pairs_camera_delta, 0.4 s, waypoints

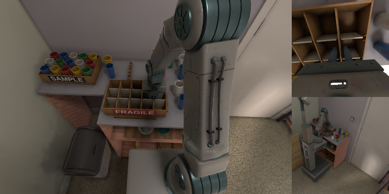R 41 4 774, 0 58 82, 100 4 -2, 22. Base. Head 0 54. Camera 684, 0 -58 -81

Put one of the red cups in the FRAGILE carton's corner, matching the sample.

position x=+0 y=-12 z=-16 grip=+40 | base forward=+0 left=+0 turn_left=+0.0
